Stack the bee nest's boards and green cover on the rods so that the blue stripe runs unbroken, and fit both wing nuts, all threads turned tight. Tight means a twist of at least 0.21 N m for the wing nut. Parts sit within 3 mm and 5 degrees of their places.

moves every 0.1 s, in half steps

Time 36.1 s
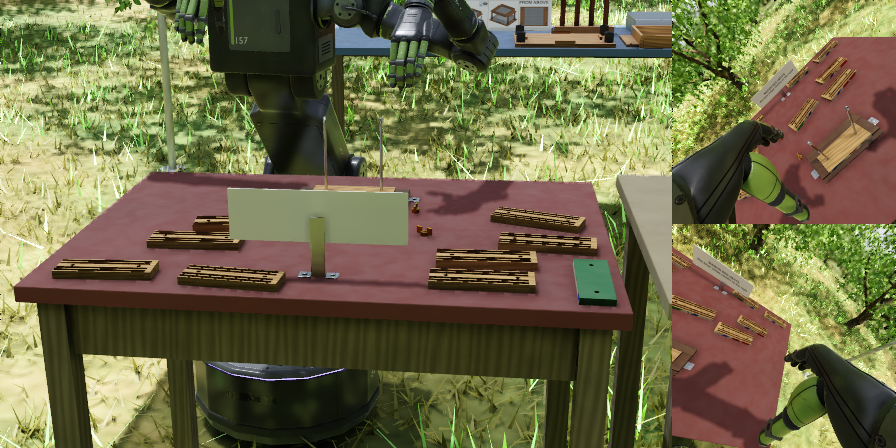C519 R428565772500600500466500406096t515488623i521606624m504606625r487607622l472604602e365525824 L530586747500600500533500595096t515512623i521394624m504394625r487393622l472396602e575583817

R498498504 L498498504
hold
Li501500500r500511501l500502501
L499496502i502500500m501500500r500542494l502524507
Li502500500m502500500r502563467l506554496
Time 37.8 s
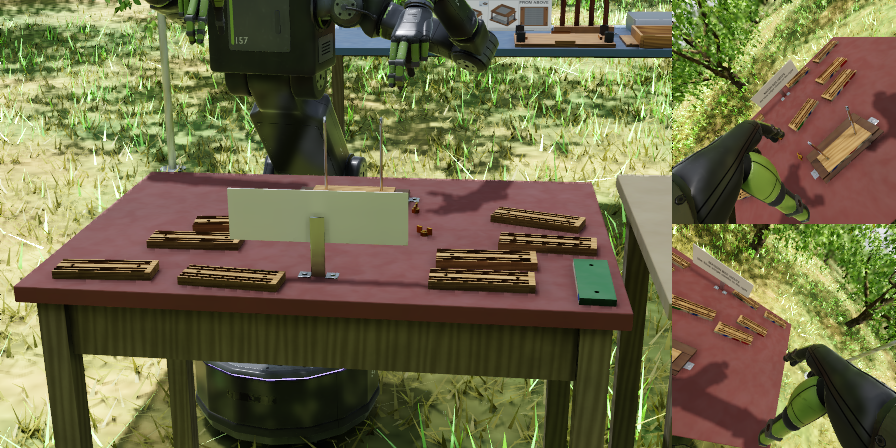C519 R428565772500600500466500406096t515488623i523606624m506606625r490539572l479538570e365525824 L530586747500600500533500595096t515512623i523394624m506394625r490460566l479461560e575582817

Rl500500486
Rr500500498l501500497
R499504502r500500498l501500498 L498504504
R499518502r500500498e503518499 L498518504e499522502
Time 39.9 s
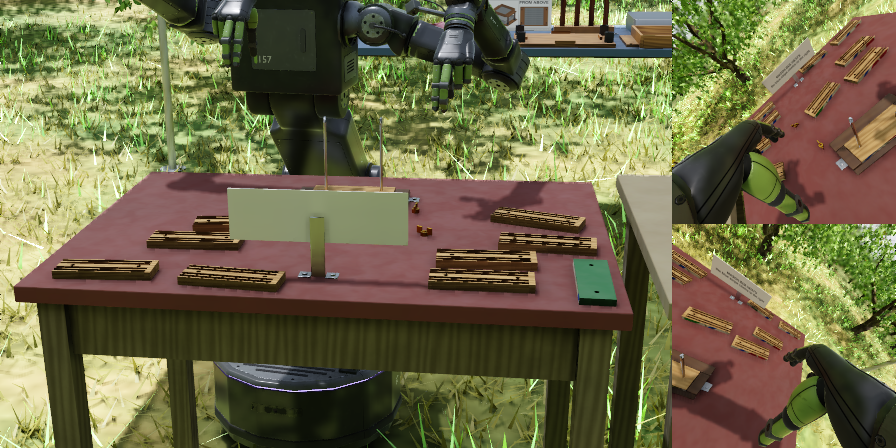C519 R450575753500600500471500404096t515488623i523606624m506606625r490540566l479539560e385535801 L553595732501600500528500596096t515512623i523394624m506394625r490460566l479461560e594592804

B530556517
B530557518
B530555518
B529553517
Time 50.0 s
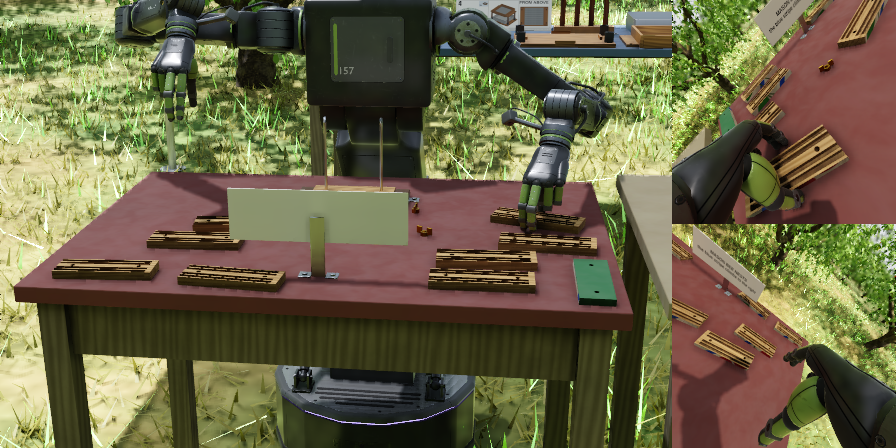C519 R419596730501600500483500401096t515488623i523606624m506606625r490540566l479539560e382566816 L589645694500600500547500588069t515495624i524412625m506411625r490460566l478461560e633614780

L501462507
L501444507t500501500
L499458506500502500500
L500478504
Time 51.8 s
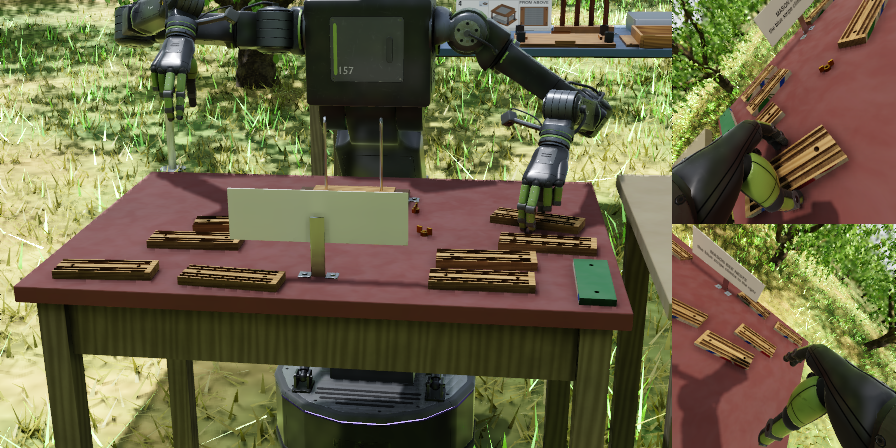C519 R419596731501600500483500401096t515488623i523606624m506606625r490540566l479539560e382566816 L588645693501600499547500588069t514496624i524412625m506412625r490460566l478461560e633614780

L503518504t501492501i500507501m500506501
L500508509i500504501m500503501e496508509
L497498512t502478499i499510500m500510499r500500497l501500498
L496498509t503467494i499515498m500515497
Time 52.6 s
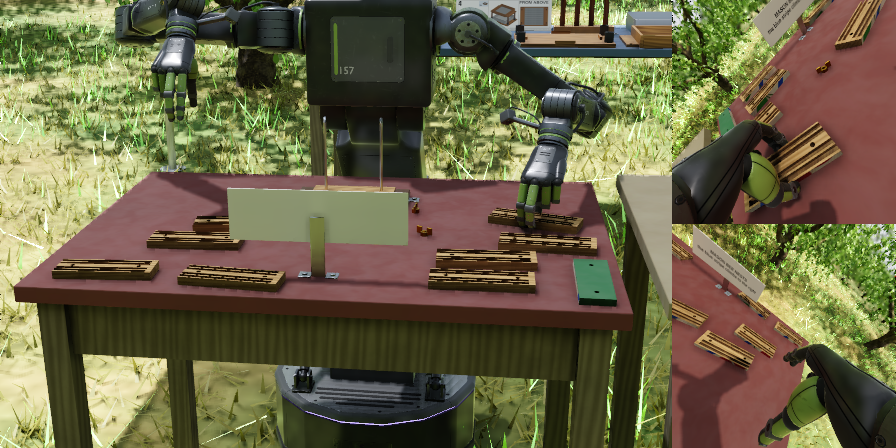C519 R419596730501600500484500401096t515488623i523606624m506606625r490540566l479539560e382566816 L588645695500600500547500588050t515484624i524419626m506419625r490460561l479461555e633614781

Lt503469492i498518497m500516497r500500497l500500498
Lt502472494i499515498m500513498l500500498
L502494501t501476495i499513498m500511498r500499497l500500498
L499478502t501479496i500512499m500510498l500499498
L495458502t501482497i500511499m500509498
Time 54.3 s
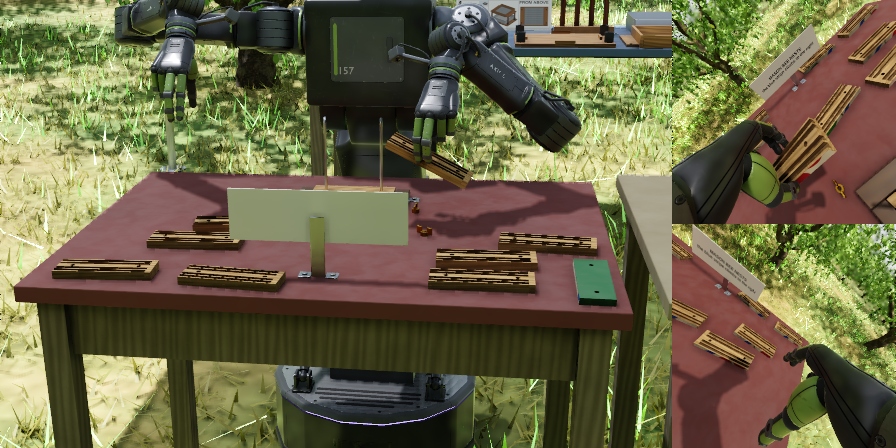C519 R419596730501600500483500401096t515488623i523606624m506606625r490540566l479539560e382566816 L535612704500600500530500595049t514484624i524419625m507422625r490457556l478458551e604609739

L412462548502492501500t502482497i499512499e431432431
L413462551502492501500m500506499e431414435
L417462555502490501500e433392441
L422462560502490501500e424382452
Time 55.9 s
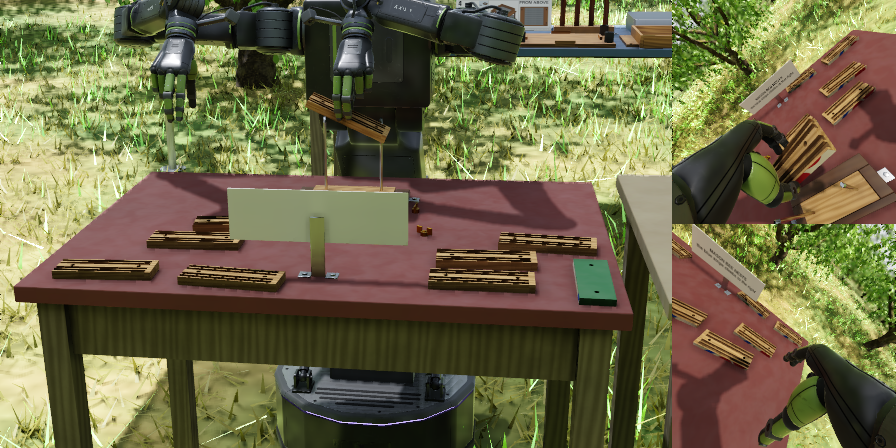C519 R419596730500600500483500401096t515488623i523606624m506606625r490540566l479539560e382566816 L500597727502600499518500598049t514484624i524419626m507422625r490457556l478458551e573562720

L539500466495498488500e536460509
L545506462495498487500e543456512
L551510458494500484500t502480496i498514498m499507498e545450517
L554514457494500484500m499508498e543462517
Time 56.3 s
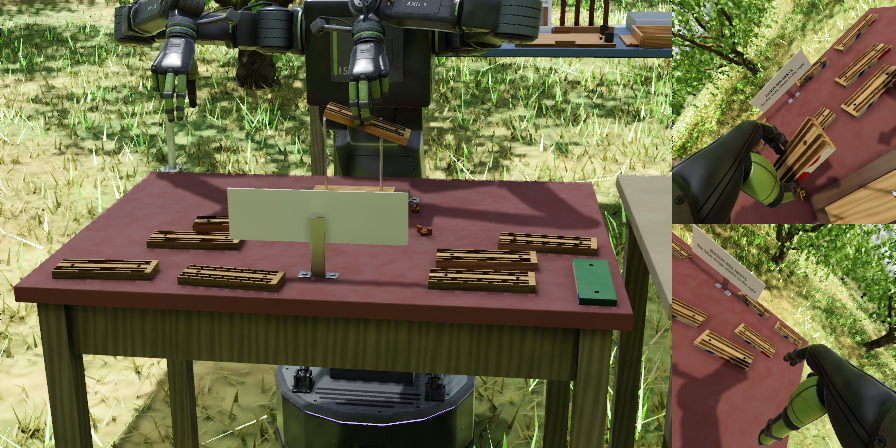C519 R419596730500600500483500401096t515488623i523606624m506606625r490540566l479539560e382566816 L510598718513599495517503599049t515484624i524418626m506422625r490457556l478458551e582552722

L555520460494500486500e543486512
L558526464495500488500t502479496
L558530468495500488500
L558536473496500489500
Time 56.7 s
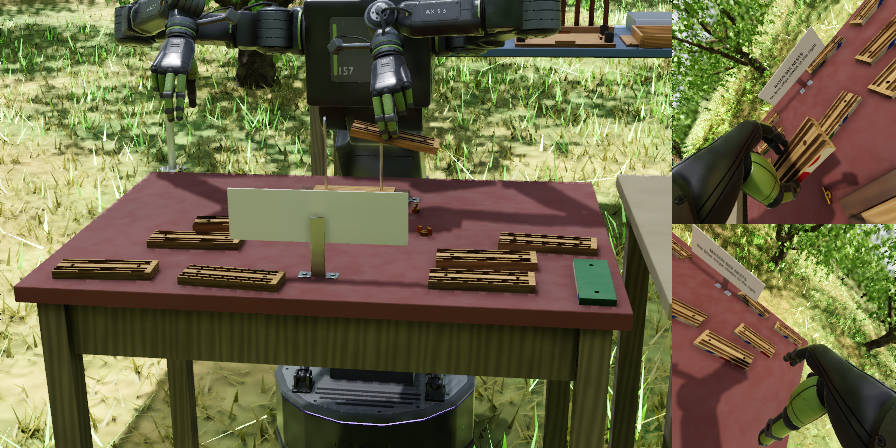C519 R419596730500600500483500401096t515488623i523606624m506606625r490540566l479539560e382566816 L522604709523597491517505598049t515484624i524418626m506422625r490457556l478458551e592552724

L556538476495498491500
L555540478495498491500
L554542480497500492500e540518513
L554544480496500494500e541516516
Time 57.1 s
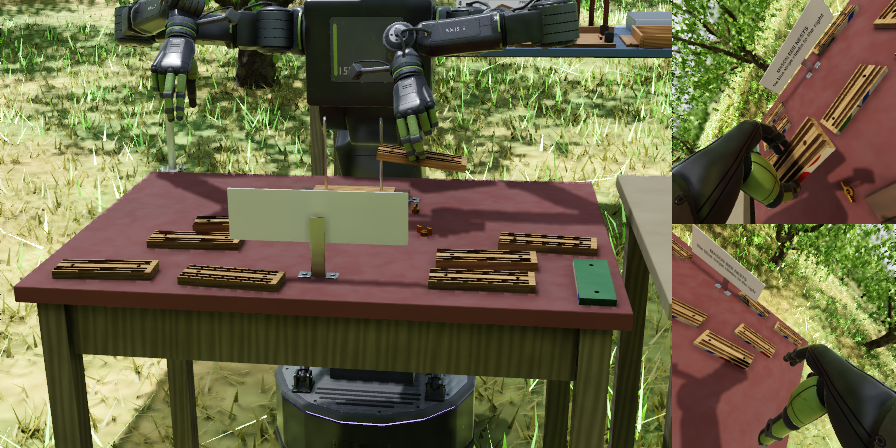C519 R419596730500600500483500401096t515488623i523606624m506606625r490540566l479539560e382566816 L534613703530595489517506598049t515484624i524418626m506422625r490457556l478458551e601557727

L554544480496500494500
L555544482497500492500
L556542481497500492500
L554542480496500494500
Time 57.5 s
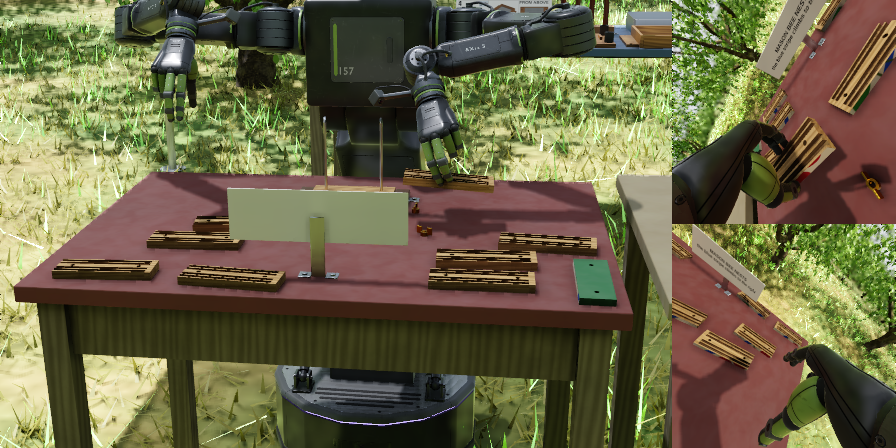C519 R419596730500600500483500401096t515488623i523606624m506606625r490540566l479539560e382566816 L547623698535593487517507598049t515484624i524418626m506422625r490457556l478458551e610562731

L552542481496500494500
L545542484496500494500t501479496m500508498
L535542488
L521542494499498497500
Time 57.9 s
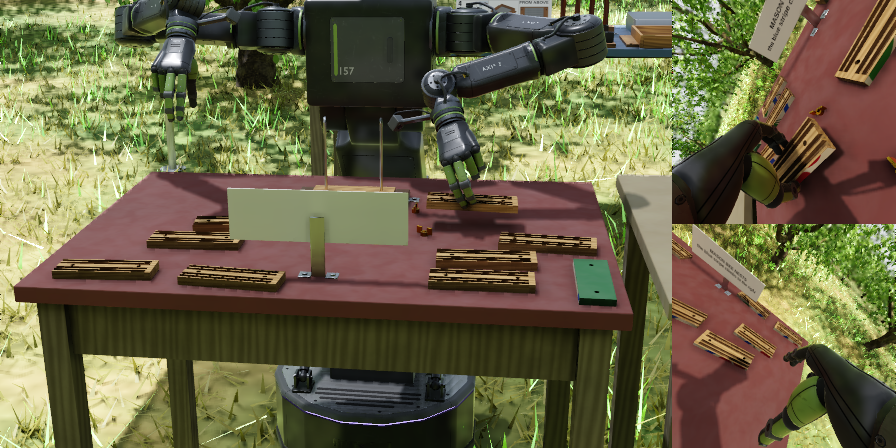C519 R419596730500600500483500401096t515488623i523606624m506606625r490540566l479539560e382566816 L556633694539591485518508598049t515484624i524419626m506422625r490457556l478458551e616568734

L512542499
L504534500498500499500
L502526501
L501518503
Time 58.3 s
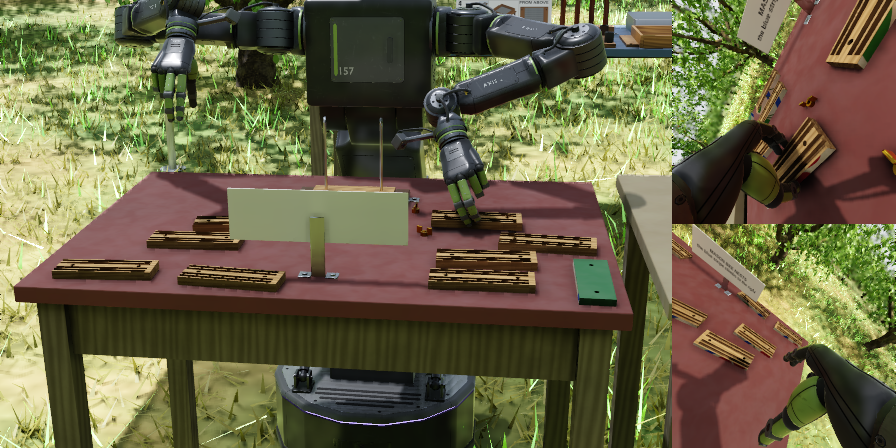C519 R419596730500600500483500401096t515488623i523606624m506606625r490540566l479539560e382566816 L558641693540590485517509598049t515484624i524419626m506422625r490457556l478458551e615572734

L501514503
L501512503
hold
Lt502476495i499514498
Li499515498m501509498
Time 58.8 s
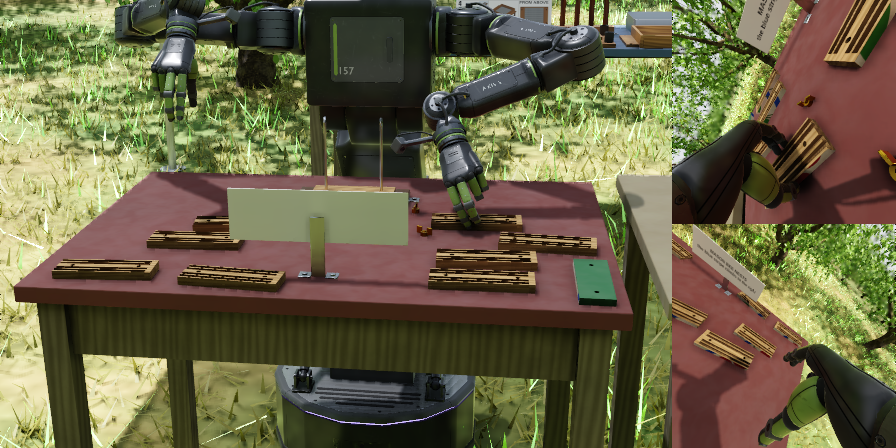C519 R419596730500600500484500401096t515488623i523606624m506606625r490540566l479539560e382566816 L558642693540590484517510598049t513484624i523419625m505422624r490457556l478458551e615573733

Lt502482497i499511499m501507499
L503504504t501494500i500504500m500502500
L503500504t500501500i500499500m500499500
L502498501t500503500i500497500m500497500
Lt500505500i500495500m500495500
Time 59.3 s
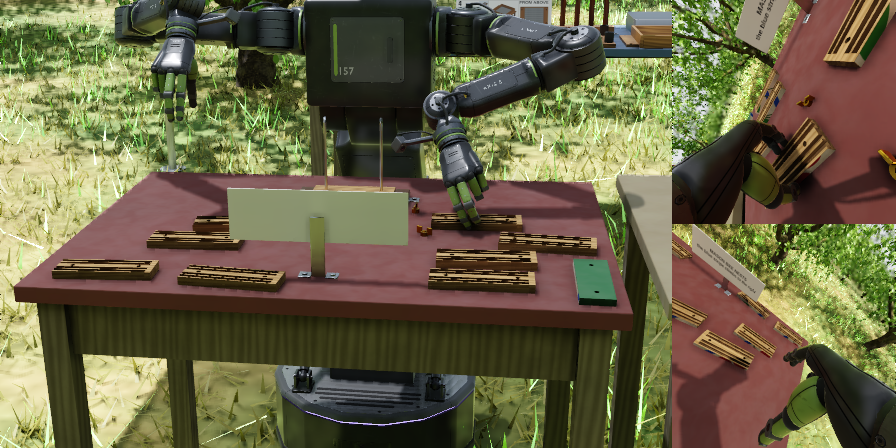C519 R419596730500600500483500401096t515488623i523606624m506606625r490540566l479539560e382566816 L558642693540590485517509598054t514487624i523416626m505420624r490457556l478458551e615573734

Lt501511500i500491500m501489501r500502504l500501504
Lt501509500i500495500r500501504l500501503
L501486503501500503500t501505500i500499500m501495501r500502507l501502506
L502476501501500507500l500500503
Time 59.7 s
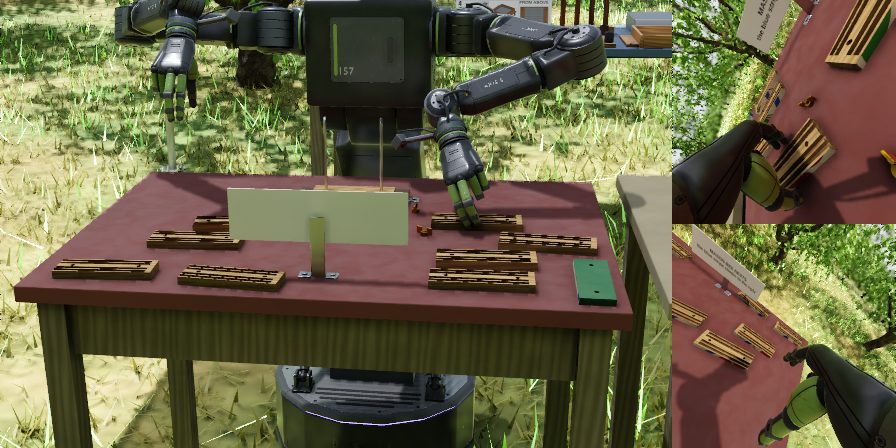C519 R419596730500600500483500401096t515488623i523606624m506606625r490540566l479539560e382566816 L558640693539591485517509598070t514496624i523411626m506411625r490459562l478460556e616572734

L503480499504500511500m500501500r500500503l500500503
L504486500506500514500r500500502l500500502
L504490500506500516500r500500502
L503492499506500516500
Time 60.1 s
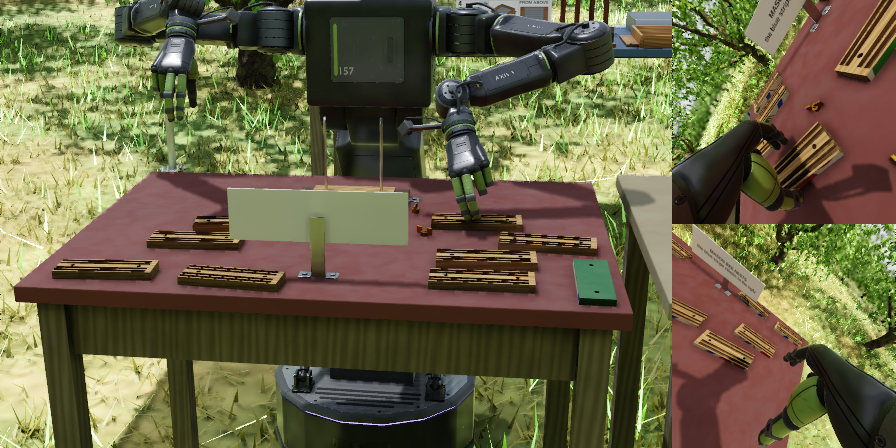C519 R419596730500600500483500401096t515488623i523606624m506606625r490540566l479539560e382566816 L558638693529595489516506598069t515496624i523411626m506411625r490460565l478460558e620571738

L503492499504500515500r500500501l501500501
L503492499504500515500r500500501
L503492499506500516500
L503492499506500516500l500501501e519494516
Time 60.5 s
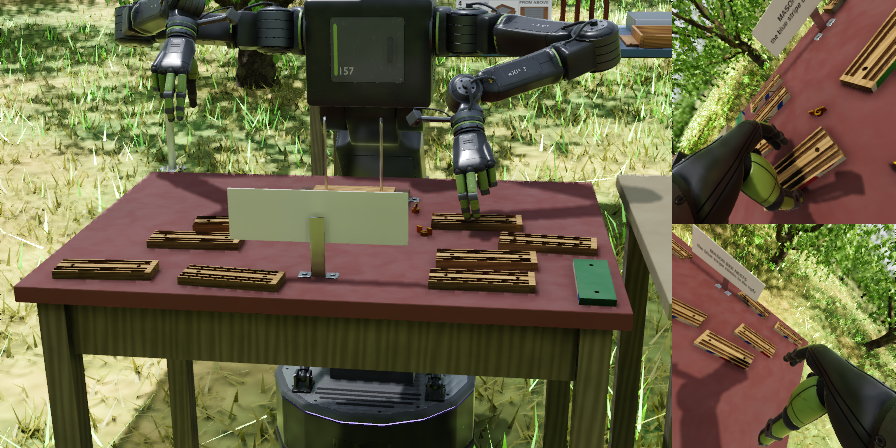C519 R419596730500600500483500401096t515488623i523606624m506606625r490540566l479539560e382566816 L558637692518598493516504599069t515496624i523411626m506411625r490460566l479460559e625571742

L504494500506500516500e518494518
L505494498506500516500
L503494499506500516500
L503494499505500513500
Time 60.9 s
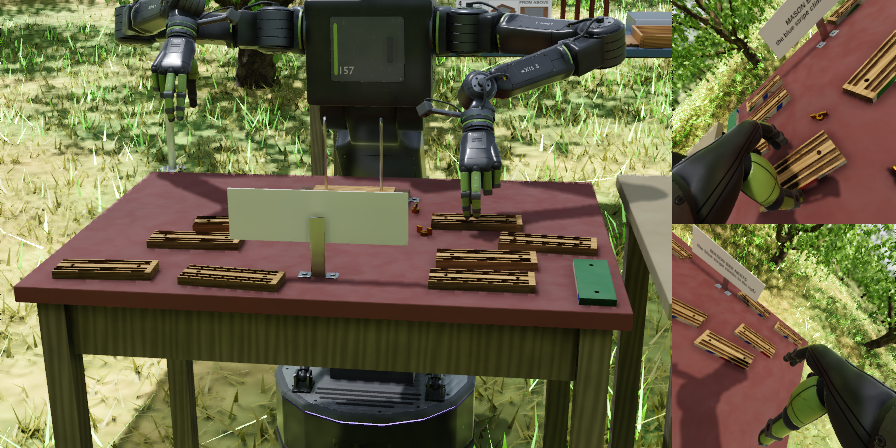C519 R419596730500600500483500401096t515488623i523606624m506606625r490540566l479539560e382565816 L558636692507600498516501599069t515496624i523411626m506411625r490460566l479461560e629570746

L503492499503500512500
L503492499503500512500
hold
hold
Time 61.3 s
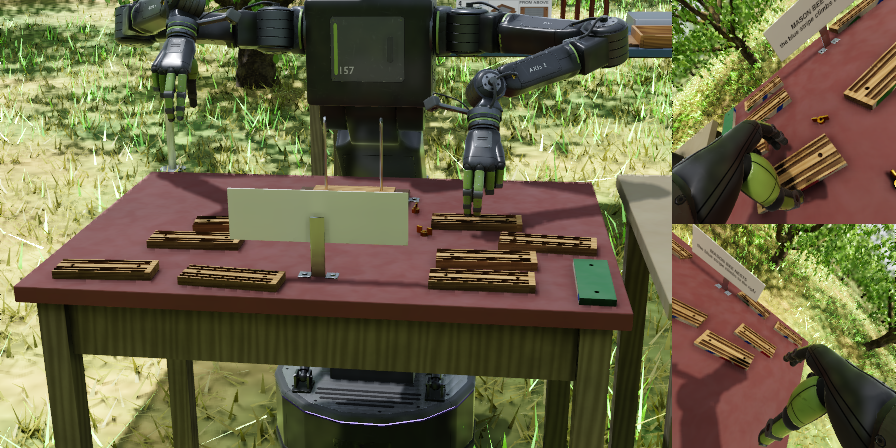C519 R419596730500600500483500401096t515488623i523606624m506606625r490540566l479539560e382566816 L558635692500600500516500599069t515496624i523411626m506411625r490460566l479461560e631570749

hold
hold
hold
L501500503
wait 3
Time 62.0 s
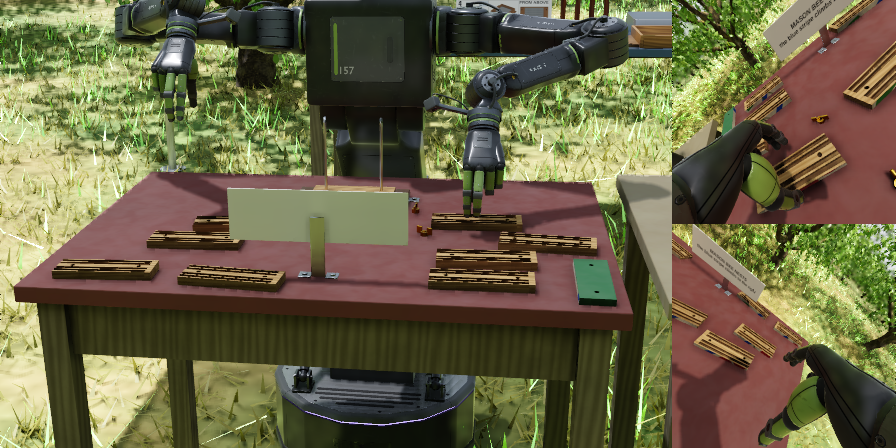C519 R419596730500600500483500401096t515488623i523606624m506606625r490540566l479539560e382565816 L558636692500600500516500599069t515496624i523411626m506411625r490460566l479461560e631570749

L503516504
L504534506
L504536506
L503528504
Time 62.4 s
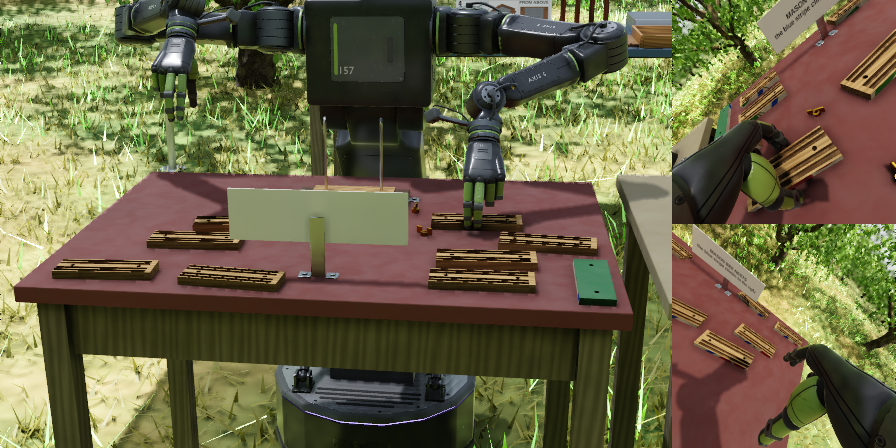C519 R419596730500600500483500401096t515488623i523606624m506606625r490540566l479539560e382565816 L559642693500600500516500599069t515496624i523411626m506411625r490460566l479461560e631572748

L502514501
L500502500500502500500
hold
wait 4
L502496501
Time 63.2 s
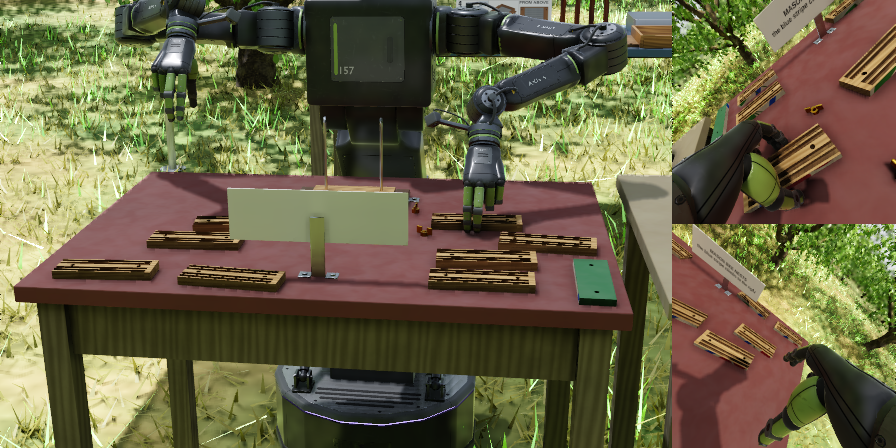C519 R419596730500600500483500401096t515488623i523606624m506606625r490540566l479539560e382565816 L558643693500600500517500599069t515496624i523411626m506412625r490460566l479461560e631573748

hold
hold
hold
Lt500488500i500510499m500512500
hold
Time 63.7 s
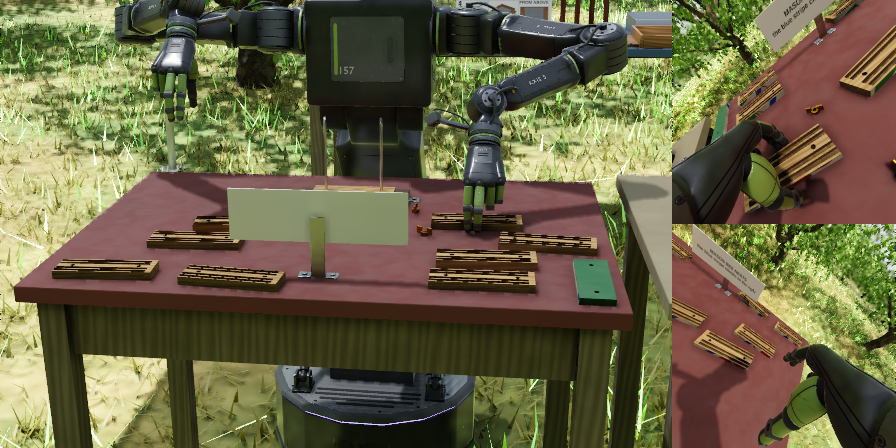C519 R419596730500600500483500401096t515488623i523606624m506606625r490540566l479539560e382565816 L559643693500600500517500599064t515493624i523414626m506414625r490460566l479461560e631573748

Lt500495500i500505500m500502500
Lt501491499i500502500m500502499r500500499l500500499
Lt502477497i499508500m500509498r500500497l501500497
Lt503466492i499516498m500517496
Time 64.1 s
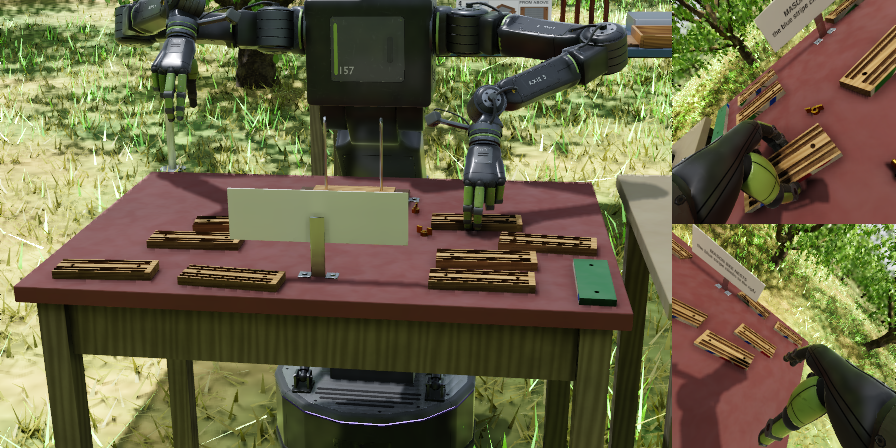C519 R419596730500600500483500401096t515488623i523606624m506606625r490540566l479539560e382565816 L559643693500600500517500599051t515485624i523419625m506419625r490460564l479461558e631573748

L502488501i499517498r500500497l501499497
L500470500t502465490i499520496m500520495r500500497l501499497
L490450506e501478498
L473434518t502468492i498519497m499519496r500500497l500500498e491472491
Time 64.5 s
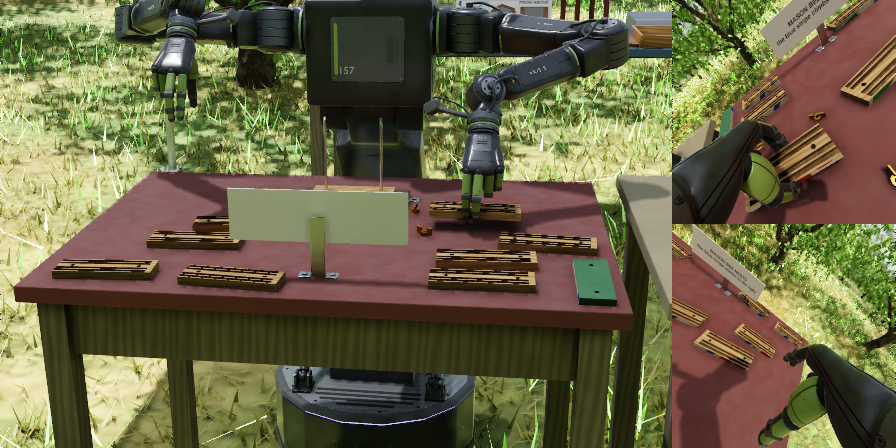C519 R419596730500600500483500401096t515488623i523606624m506606625r490540566l479539560e382565816 L557636693500600500517500599050t515485624i524420625m507420625r490460561l479460555e631571749

L452430530t502471493i498515498m499515496l500500498e482472478
L436436540t502475495i499512499m499513497r500499497l500500498e470472465
L424442545t501480496i500510499m500510498l500499498
L421448548t501484497i500508499m500509498r500499498
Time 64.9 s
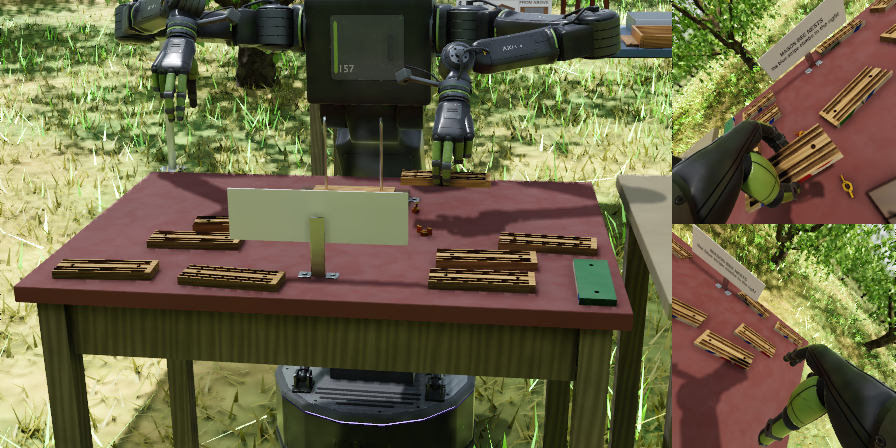C519 R419596730500600500483500401096t515488623i523606624m506606625r490540566l479539560e382565817 L542622702500600499517501599051t515486624i524420625m506420625r490459558l479460552e625565742

L421450548503500499500t501486498i499507499m500508498r499499498l500499499
L421450548t501484498i499508499l500499499e427464449
L421452548501502498500t502477497i499511499m499511498r499499499e416458452
L422452551t502472494i499513498m499513497r500499499e412460457
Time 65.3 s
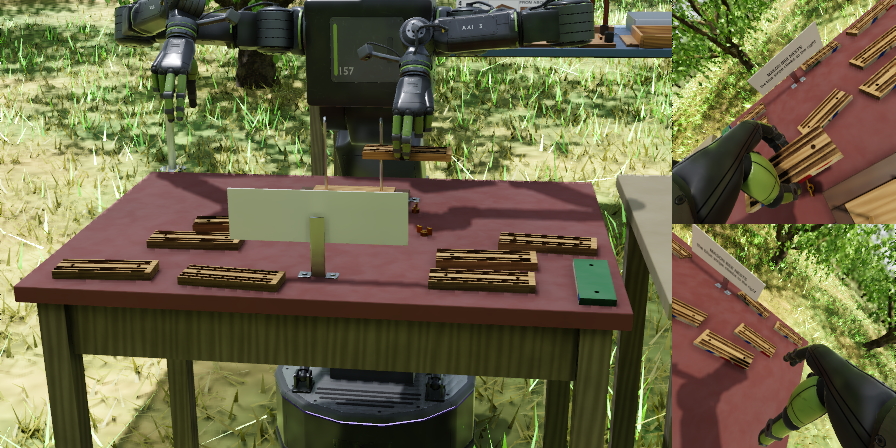C519 R419596730500600500483500401096t515488623i523606624m506606625r490540566l479539560e382566816 L525612713501600500517500599051t515486624i524420625m506420625r490458556l478458551e608557730

L421448548t502470493i499514498m499514496e408460464
L421450548t502472493e405460471
L424452547t502473494m500514497r500499500e405460480
L430454544e410462489
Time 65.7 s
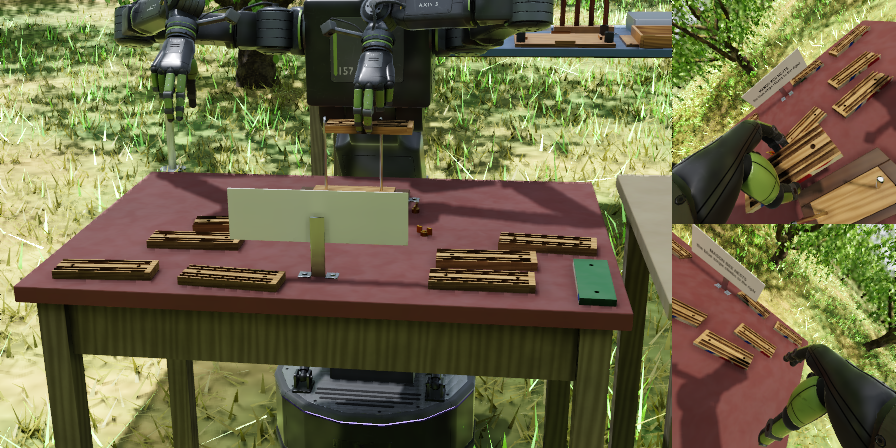C519 R419596730500600500483500401096t515488623i523606624m506606625r490540566l479539560e382566816 L505600725500600500517500599050t515486624i524420625m506420625r490457556l478458551e583546724

L441462538t502474495i499513498m500513497e425470494
L457472528t502476495i499512498m500512497e445478500
L477484515t501478496i499511499
L492492507t501479497i499510499m500511498
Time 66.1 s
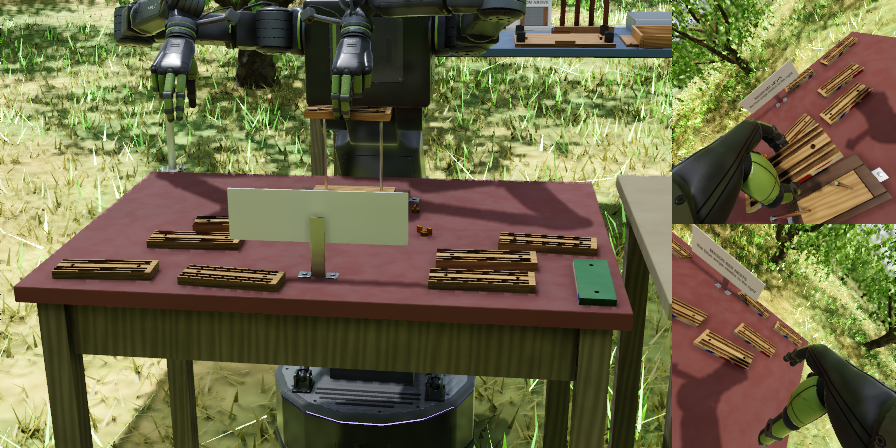C519 R419596730500600500483500401096t515488623i523606624m506606625r490540566l479539560e382566816 L498596729500600500517500599051t515486624i524420625m507420625r490457556l478458551e575543724

hold
hold
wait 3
L504498502t502478496
hold
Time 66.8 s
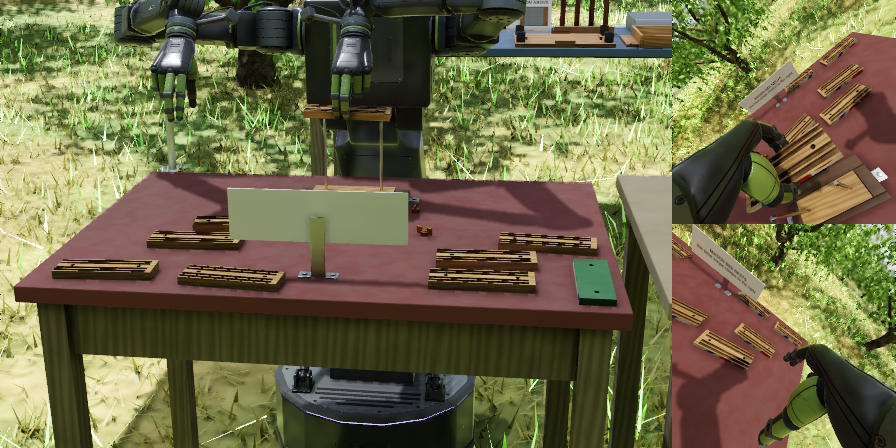C519 R419596730500600500483500401096t515488623i523606624m506606625r490540566l479539560e382566816 L498596729500600500517500599051t515486625i524420625m507420626r490457556l478458551e575543724

hold
L504498502t502476496i499512499m499512497
Lt502475495m499513497
L503498504
L506496516i499512498
